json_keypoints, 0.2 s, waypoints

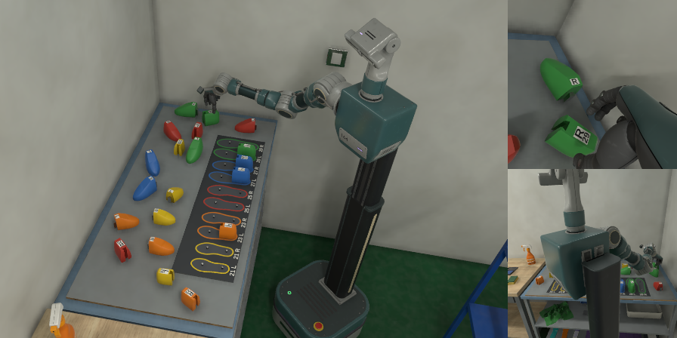R 157 -809 112, 0 0 -100, -18 -98 0, 57, tips 15 11 125, 24 82 126, 6 82 126, -10 40 66, -21 39 59. Base. Camera 1194 827 1519, -46 -57 -68, -81 58 7
{"arm": {"points": [156.8, -809.5, 232.3, 163.9, -771.5, 112.4, 150.1, -847.0, 112.2], "thumb": [15.1, 10.6, 124.5], "index": [24.2, 82.4, 125.9], "middle": [6.5, 82.3, 125.6], "ring": [-9.8, 40.0, 66.1], "little": [-21.4, 39.3, 59.3]}, "base": [0.0, 0.0, 0.000]}

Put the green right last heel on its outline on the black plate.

{"arm": {"points": [155.8, -811.5, 220.5, 162.9, -773.4, 100.6, 149.0, -849.2, 100.4], "thumb": [14.8, 11.2, 124.5], "index": [24.2, 81.9, 125.9], "middle": [6.4, 81.8, 125.6], "ring": [-9.8, 39.7, 65.6], "little": [-21.2, 39.3, 58.5]}}
